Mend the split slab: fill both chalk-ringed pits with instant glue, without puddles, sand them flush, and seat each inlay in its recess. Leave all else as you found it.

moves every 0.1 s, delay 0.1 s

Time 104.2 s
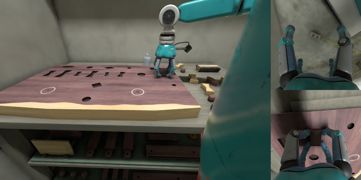C530 R531545367502600499422501438037t500474623i525500623m500525622r474500622e596479340 L448664149500600501561500579126t500573623i573500623m500427623r427500623e455542126 E448530

Rt500499500i501500500m500501500r499500500
Rt500498500i502500500m500502500r498500500
Rt500497499i503500499m500503500r497500500
R500501500t500496500i504500500m500505501r496500501
R501499500t500494500i507500500m500508501r492500501
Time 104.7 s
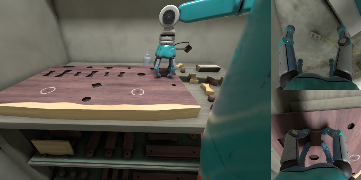C530 R531545367502600499422501438042t500471623i528500623m500527622r473500622e596479340 L448664149500600501561500579126t500573623i573500623m500427623r427500623e455542126 E448530

R504490499i506500500m500510501r491500501
R510480497500501499500m500509501r490500501
R515481496501507500500i502500500m500503500r497500500
R518489496500513500500m500499500r501500500
R522496495500517500500r502500500e516491487
